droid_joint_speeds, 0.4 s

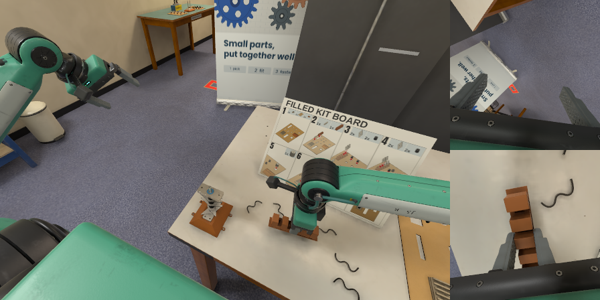R joints 86 26 -101 118 -100 81 -3, 440 -39 845, 0 0 -100, 99 11 0, 27. L joints -15 73 47 118 80 -85 62, 490 550 1095, 65 -6 -76, -53 67 -51, 110. Torso joints 590. Base. Camera 129 37 1385, 65 30 -70, 42 -91 0

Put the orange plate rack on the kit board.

[0.10, 0.53, 0.02, 0.32, 0.07, 0.04, 0.28, 1.00, -0.01, -0.02, -0.01, 0.01, -0.02, 0.01, 0.00, 0.00, 0.012, 0.000, 0.000, 0.000]
